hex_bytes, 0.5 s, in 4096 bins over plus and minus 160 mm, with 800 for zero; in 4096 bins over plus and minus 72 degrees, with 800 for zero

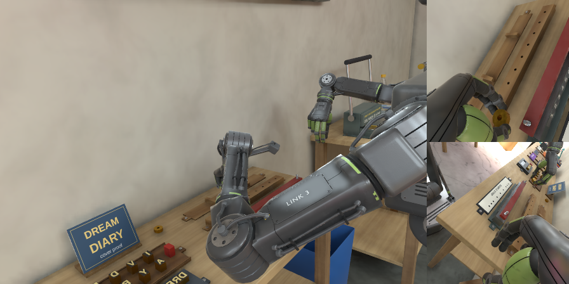R 397 384 1205, 0 100 0, -58 0 -82, 40, tips 15 19 125, 23 74 125, 6 75 126, -10 40 66, -21 39 60. L 30 435 852, 0 100 0, 22 0 -98, 19, tips 15 -29 124, 24 -62 125, 6 -64 125, -10 -41 57, -21 -41 52. Base. Camera 538, -2 29 96, 100 8 0

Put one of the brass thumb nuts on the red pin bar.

800800800800800800955800800800800800800800800800800800800800800800D4C4F7809802803870F56800800800800800800800800800800800800800800800800800800
